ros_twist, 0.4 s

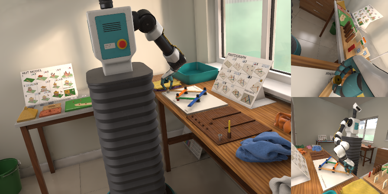R 428 -397 59, 0 0 -100, 41 91 0, 20, tips 15 28 124, 24 63 125, 6 62 125, -10 40 66, -21 39 59. Base. Camera -1266 114 634, 92 -18 -34, -24 -96 -12

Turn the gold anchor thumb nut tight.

twist: {linear: {x: 0.000, y: -0.002, z: -0.001}, angular: {x: 0.00, y: 0.00, z: -0.75}}
gripper: {position: 0.004}
thumb: {thumb_x: 0.000, thumb_y: 0.008, thumb_z: -0.003}
index: {index_x: -0.001, index_y: -0.009, index_z: -0.003}
middle: {middle_x: 0.000, middle_y: -0.009, middle_z: -0.004}
ring: {ring_x: 0.000, ring_y: 0.000, ring_z: -0.007}
little: {little_x: 0.000, little_y: 0.000, little_z: -0.003}
cmd_vel: {linear: {x: 0.000, y: 0.000}, angular: {z: 0.000}}
